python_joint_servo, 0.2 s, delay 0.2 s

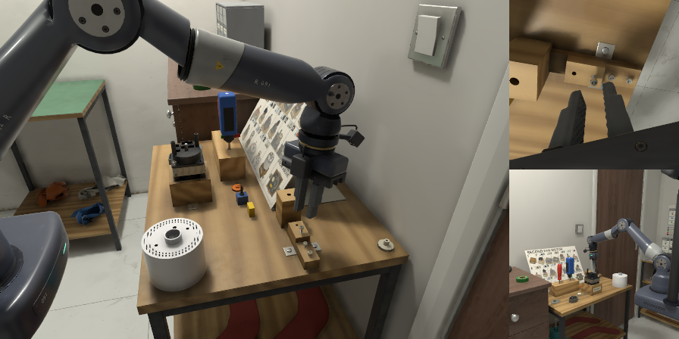R joints -2 59 49 -3 79 -26, 643 5 93, -12 -6 -99, 47 -88 0, 21. Torso joints 476. Base. Camera 435 -463 468, 20 85 -50, 97 -23 -1
arm.servo_j([-0.029, 1.028, 0.849, -0.056, 1.382, -0.451])
arm.gripper.move(0.021)
torso.move(0.476)
base.move(0.000, 0.000, 0.000)

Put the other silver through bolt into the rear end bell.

arm.servo_j([-0.030, 1.032, 0.854, -0.056, 1.372, -0.449])
